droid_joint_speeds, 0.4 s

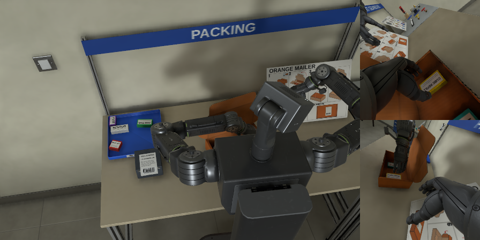R joints 68 66 -67 88 117 -77 -50, 484 -301 194, -20 7 -98, 33 94 0, 70, tips 12 -2 105, 18 80 105, 3 81 106, -10 81 103, -23 80 90. L joints 61 24 -87 113 53 -56 16, 382 -83 85, 0 -1 -100, -26 96 -1, 50, tips 12 -8 105, 18 -71 105, 3 -70 105, -10 -71 102, -23 -73 91. Torso joints 765. Base. Camera -503 255 1327, 65 -2 -76, -9 -99 -5

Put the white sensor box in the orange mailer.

[0.00, 0.00, 0.00, -0.01, 0.00, 0.00, -0.01, 0.13, 0.000, 0.000, 0.000, 0.000, 0.000, 0.000, 0.000, 0.000, 0.000, 0.000, 0.000, 0.000, 0.000, 0.000, 0.000, -0.04, 0.99, 0.06, 0.64, 0.27, 0.19, -0.36, 0.38, 0.000, 0.000, 0.000, 0.000, 0.000, 0.000, 0.000, 0.000, 0.000, 0.000, 0.000, 0.000, 0.000, 0.000, 0.000, 0.001, 0.000, 0.000, 0.000]
